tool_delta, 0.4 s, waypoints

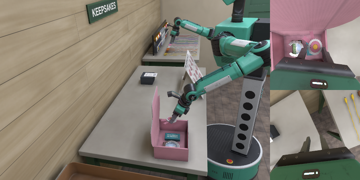R 330 589 2118, -23 96 15, 53 -1 85, 34. L 161 722 998, -42 89 20, 42 -1 91, 51. Base. Camera 861, -4 46 89, 100 8 0

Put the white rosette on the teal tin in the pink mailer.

R500501500 L493488511499500504498 B500500500
